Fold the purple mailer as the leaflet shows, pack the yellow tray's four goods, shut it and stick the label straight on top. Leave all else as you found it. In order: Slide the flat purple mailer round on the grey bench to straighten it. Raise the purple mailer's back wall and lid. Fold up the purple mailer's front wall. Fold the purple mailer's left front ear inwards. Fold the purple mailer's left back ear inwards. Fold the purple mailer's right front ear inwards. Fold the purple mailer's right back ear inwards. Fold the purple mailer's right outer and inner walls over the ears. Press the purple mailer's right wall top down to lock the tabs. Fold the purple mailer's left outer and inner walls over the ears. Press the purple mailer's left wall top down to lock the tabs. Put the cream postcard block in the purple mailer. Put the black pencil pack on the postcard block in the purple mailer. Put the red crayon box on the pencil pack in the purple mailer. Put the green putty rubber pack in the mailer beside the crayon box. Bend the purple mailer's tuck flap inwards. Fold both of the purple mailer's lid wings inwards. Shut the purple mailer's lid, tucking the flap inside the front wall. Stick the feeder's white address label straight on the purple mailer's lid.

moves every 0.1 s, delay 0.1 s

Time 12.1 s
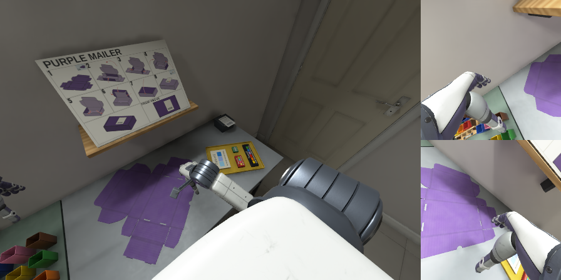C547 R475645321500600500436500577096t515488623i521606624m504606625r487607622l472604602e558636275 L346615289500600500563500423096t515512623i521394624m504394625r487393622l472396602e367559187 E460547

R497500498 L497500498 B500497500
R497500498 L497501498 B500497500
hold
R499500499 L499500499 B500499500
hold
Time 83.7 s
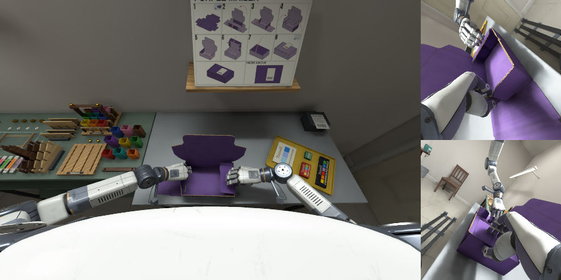C558 R525668295448585501415448502033t515522624i521571626m504569625r488571622l472574609e608616229 L465678309508593537401512492000t515462623i522452625m504447624r488443620l473456607e376601251 E500557

R498502501500500492500
R497504502500500485500m501500501
R497505503499500481500m501500501 L501505500
R497506503499500481500
R497507504499500482500
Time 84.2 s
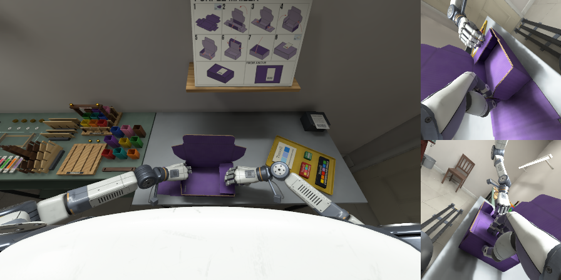C558 R525669295464593501407464502033t515523624i521571626m504570625r488571622l472574609e610614233 L465678309508593537401512492000t514462623i520452625m504447624r488443620l472456607e376601251 E500557

R497507504500500483500 L501505500
R498505504500500489500
Lt507476489i498520490l500493503
Rm499500501
hold
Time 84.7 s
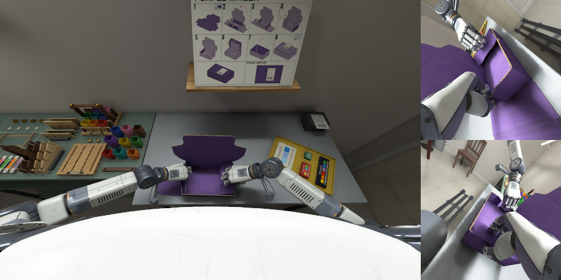C558 R524671296485599501401485502033t515523624i521571626m505571625r488571622l472574609e610615239 L466678309508593537401512492000t514463623i521452625m504447624r488443620l472456607e376601251 E500557

Rm499500501
R500505502499500496500
R498509503499500489500
R498514504499500487500
R499520505500499490500
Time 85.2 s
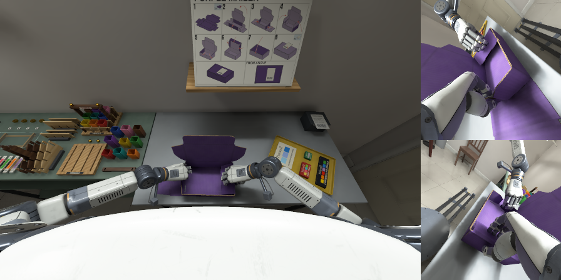C558 R524672296492600500400492502033t515523624i521571626m504571626r488571622l472574609e608616241 L465678309508593537401512492000t515463623i521452625m504447624r488443620l473456607e376601251 E500557

R500523505500497494500m500499500
R502523506500495496500m500499499
R502517505500495497500i500499499
Ri500498499m500499499
hold
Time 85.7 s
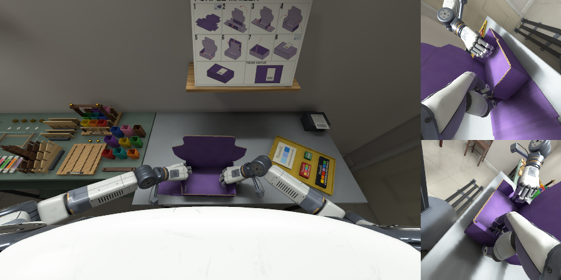C558 R524682298503600501400503496033t515523624i521572626m504571625r488571622l472574609e603619245 L465678309508593537401512492000t515463623i521452625m504447624r488442620l473455608e376601251 E500557

R501501501 Lm500506497l501493503
hold
Rt501507499i500497500m500498500r500495500l500495500
R502501501499500502500t502523494i500490498m500494499
R503501501499500503500t504537486i499482495m501490497
R503500501500500504500t504539483i499480494m501490496r500499500 Lt507475489i497520489m501507498l503494502
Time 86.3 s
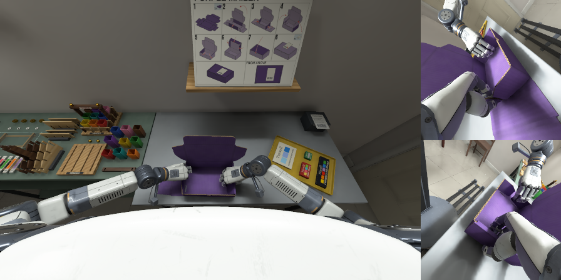C558 R525682298503600500400503496029t515526624i521570625m504569625r488567622l472570609e603619246 L465678309508593537401512492000t515463623i521452625m504447624r488442621l472455608e376601251 E500557

R502500501500500504500t503536483i499479493m501488496r500497500l500497500
R501499501500500504500t503533484i500478493m500488496
R501498501500500504500i500479493m500489497r500496500l500496500
R501498501500500504500t503528486m500491497r500497500l501496500 Li497522489l503492502
R501498501500500504500t502526487i499483494r500496500l501496500
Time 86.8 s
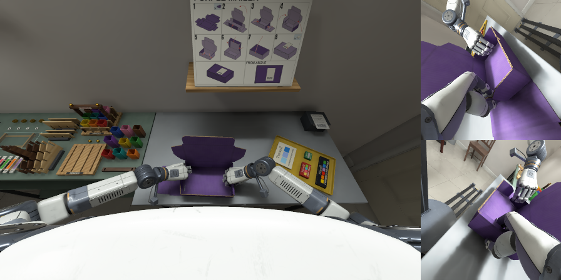C558 R527683298496600499400496496004t516541621i521560623m504559622r488564622l472566609e605617244 L465678309508593537401512492000t515462623i521451625m504447625r488443620l472456608e376601251 E500557

R501499501500500503500t502526487m500493498l500497500
R502499501500500503500t502527486i498481492m500492497r500497500l500497500
R502499501500500505500i498480492m500491497r500497500
R502499501500500508500t502527486m501490496l500498500 Ll504492503
R502500501500500510500t503528486i499479491m501489495r501493497
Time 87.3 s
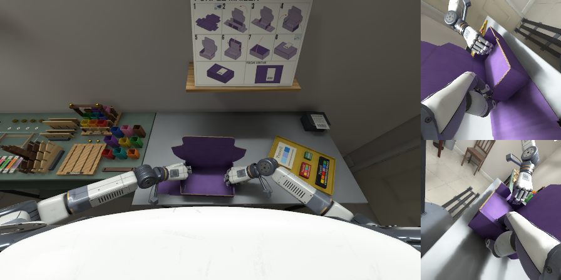C558 R527682298489599499401489496003t516542621i520560624m504559624r488559622l473561609e607617242 L465678309508593537401512492000t515463623i521452625m504447625r488443620l472456608e376601251 E500557

R502500500499500511500
R502499500499500510500
R502499501500500508500t503529485i504479491m500489495r500495498l501497499 Lt507476489i497522488l506492502
R501499501500500505500
hold
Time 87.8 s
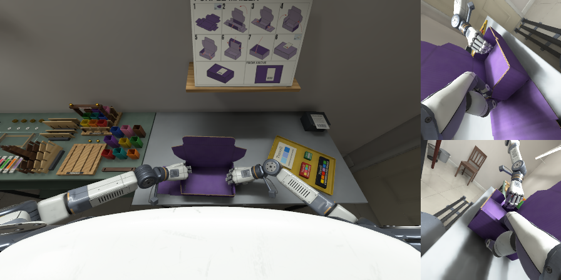C558 R528682298474597498404474495003t515541622i516559624m504559624r488558622l472560609e607616240 L465678309508593536401512492000t515463623i521452625m504447625r488442620l472455609e376601251 E500557

hold
hold
R498499500501501498500t502523490i503483493m501492496r501496499l500499500
R498499500501501494500t500508497i501495498m500497498r500499500
R497498501501501491500t500499500i499501500m500501500r500501500l500501500 Lr499503499l508492501
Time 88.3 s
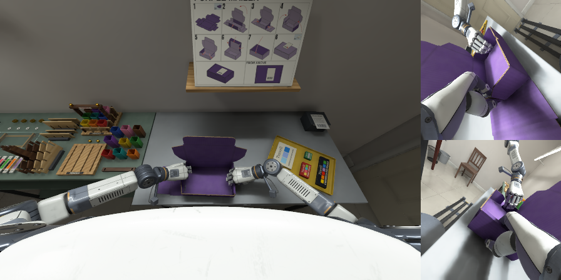C558 R528682298474597498404474495003t515540622i518559624m503558624r487558622l472559609e607616240 L465678309508593536401512492000t515463623i521452625m504447625r488442621l471455609e376601251 E500557

R497499501501501490500t499497500i498503500m500503500r500504500l500503500
R497499500501500491500t500496500i499505500m500505500r500506500l500506500
R498497499500500492500t499487501i501512501m500511501r500512500l500512500 Ll506490503
R499487500500500493500t500485501i503508501
R500475501500501493500t500489501l500507500
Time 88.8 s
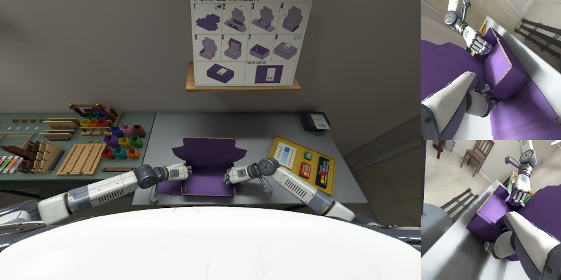C558 R527681298490599500401490495017t515533623i517565624m503564624r487565622l472566609e607616243 L465678309508593536401512492000t515463623i521452625m504447625r487442621l473456607e376601251 E500557

R501466500500501494500t500496500i502501500m501502500l500503500
R504464500500502495500i501501500
R511471502500504496500t500501500i501501500
R515481503500506498500
R512491503
